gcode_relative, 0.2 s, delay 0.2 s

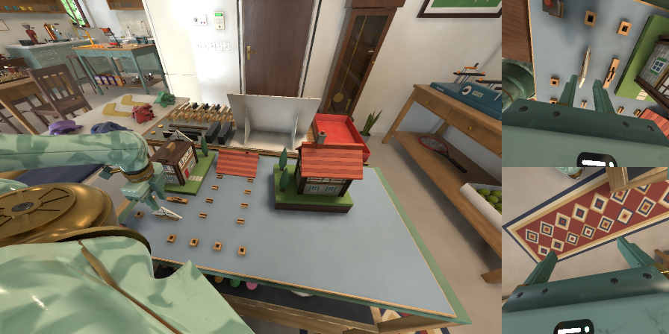R 229 -489 244, 1 -1 -100, 95 33 0, 110. L 202 481 103, 1 1 -100, 87 49 1, 30. Base. Head 39 42. Camera 140 53 537, 58 47 -67, 63 -77 0

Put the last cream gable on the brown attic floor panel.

T2 G91 G1 X-0.3 Y-0.3 Z-2.5
